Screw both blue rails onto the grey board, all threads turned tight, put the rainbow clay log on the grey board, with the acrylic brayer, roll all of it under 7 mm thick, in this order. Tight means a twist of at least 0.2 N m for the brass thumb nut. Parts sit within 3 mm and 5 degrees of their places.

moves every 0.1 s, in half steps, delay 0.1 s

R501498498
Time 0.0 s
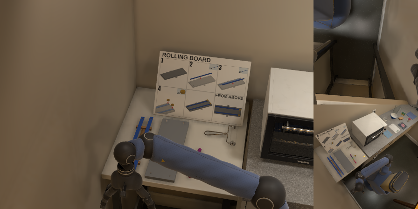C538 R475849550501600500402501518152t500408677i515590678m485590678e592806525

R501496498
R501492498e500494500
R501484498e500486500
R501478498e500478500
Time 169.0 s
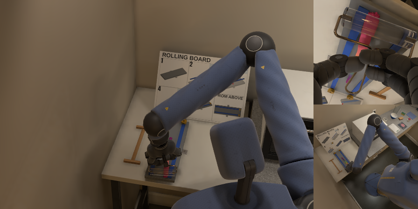C538 R509857613509591541402515488000t500487660i515500654m485511662e584715603

R495504483493502502500e503496499
R496496492482498504500e546508515
R500476500469496508500t500509494m500490493
R500460506462494510500t500505497i500507506m500493496
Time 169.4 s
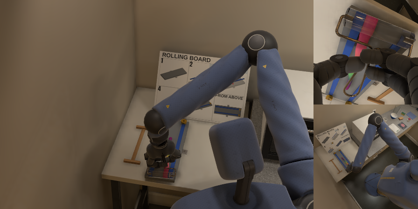C538 R509856611507595529402511486000t500488659i515503657m485511661e592715604

R506458536474496507500e582504515
R514470567t500503498i500502501m500495498e553500507
R518484592e537508509
R522498604e531518514
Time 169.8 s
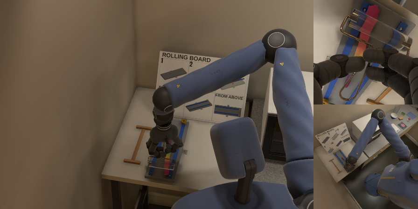C538 R511850621503598518402506483000t500488659i515505659m485511661e603715606

R522508602500500500500e525522513
R521514589e515524512
R514520561506500500500
R508528535513500498500
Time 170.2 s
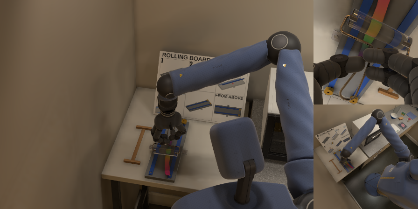C538 R515854642503598518402506483000t500488659i515505659m485511661e608720609

R500522511528500493500
R499512502542500490500
R498502506537500492500
R502502518523500496500
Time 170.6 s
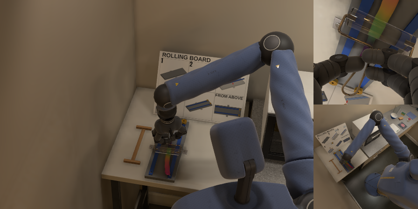C538 R516857645508592539402514485000t500487660i515503656m485510662e600718607

R510504531i500504505m500496497e487502500
R512504538505500498500
R509502539t500505496i500506506m500495496
R508504537
